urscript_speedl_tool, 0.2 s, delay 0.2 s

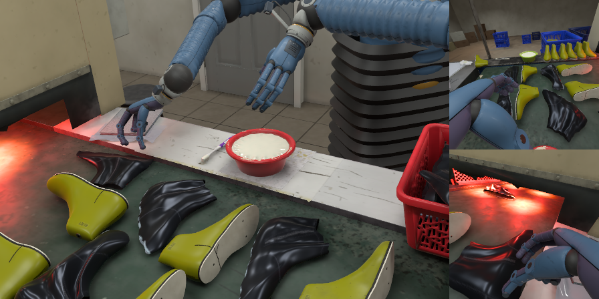R -318 645 1235, -25 83 -50, -90 -2 43, 49, tips 15 9 144, 24 73 142, 6 74 142, -9 31 71. L 42 430 1051, -57 81 13, 19 -2 98, 116, tips 15 50 122, 23 -135 125, 6 -135 125, -11 -135 120. Camera 1452, -3 49 87, 100 7 0

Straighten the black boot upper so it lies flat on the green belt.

speedl(in_tool([-0.006, 0.005, 0.084, 0.00, 0.00, 0.00]), a=5) # right
rq_move(147) # right
set_thumb([0.000, 0.000, 0.000]) # right
set_index([0.000, 0.000, 0.000]) # right
set_middle([0.000, 0.000, 0.000]) # right
set_ring([0.000, 0.000, 0.000]) # right
speedl(in_tool([0.000, 0.000, 0.000, 0.00, 0.00, 0.00]), a=5) # left
rq_move(0) # left
set_thumb([0.000, 0.000, 0.000]) # left
set_index([0.000, 0.000, 0.000]) # left
set_middle([0.000, 0.000, 0.000]) # left
set_ring([0.000, 0.000, 0.000]) # left
